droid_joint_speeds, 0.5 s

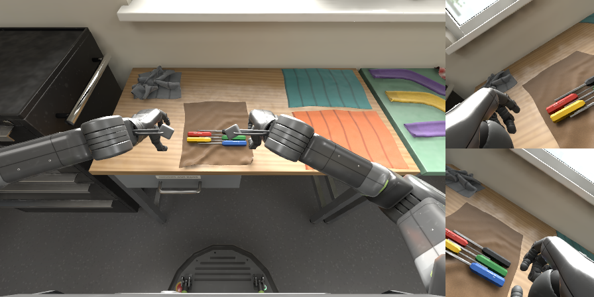R joints 47 34 -57 126 17 -89 69, 458 -81 871, 17 14 -98, 99 -1 17, 13, tips 17 27 107, 17 67 108, 6 44 74, -10 40 66, -21 39 60. L joints 64 58 -76 129 27 -69 79, 460 171 873, 17 -14 -97, -98 0 -17, 51, tips 17 -8 123, 16 -92 126, 4 -56 110, -11 -42 95, -20 -37 79. Torso joints 259. Base. Head 0 52. Camera 100 1 1336, 56 0 -83, 0 -100 0

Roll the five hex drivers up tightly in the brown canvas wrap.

[0.00, 0.00, 0.00, 0.00, 0.00, 0.00, 0.00, 0.87, 0.000, 0.000, 0.000, 0.000, 0.000, 0.000, 0.000, 0.000, 0.000, 0.000, 0.000, 0.000, 0.000, 0.000, 0.000, 0.00, 0.00, 0.00, 0.00, 0.00, 0.00, 0.00, 0.00, -0.004, 0.014, -0.002, 0.006, -0.011, -0.002, -0.001, -0.048, 0.009, 0.000, -0.084, 0.018, -0.009, -0.103, 0.013, 0.000, 0.000, 0.000, 0.000, 0.00, 0.00]
